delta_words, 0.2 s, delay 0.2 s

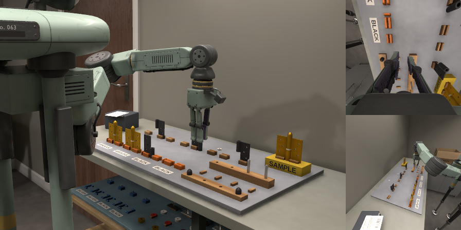R 92 298 1115, -1 100 0, 73 0 68, 21. Base. Camera 425, 0 21 98, 100 -2 0

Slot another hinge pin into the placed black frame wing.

R right 78 down 5 near 51 tipaway 0 B500500500
